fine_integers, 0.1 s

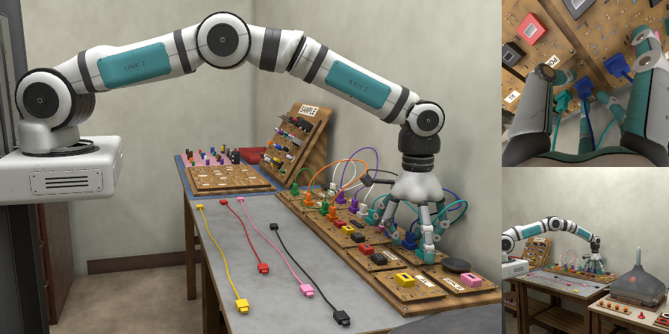R 762 -199 44, 4 1 -100, 100 -2 4, 45, tips 0 -35 146, 96 -31 141, 17 23 147, -17 23 147, -95 -31 141. Base. Camera 237 -888 373, 24 95 -22, 97 -24 0
76154,-19911,4362,22266,21877,517,4531,0,-3477,14636,9554,-3076,14123,1683,2300,14657,-1692,2318,14682,-9545,-3100,14130,0,0,0

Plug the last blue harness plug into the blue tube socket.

76163,-19893,4751,22269,21885,505,4589,0,-3077,14636,7854,-2576,14623,1783,2500,14657,-1792,2518,14682,-7845,-2600,14630,-5,-4,0
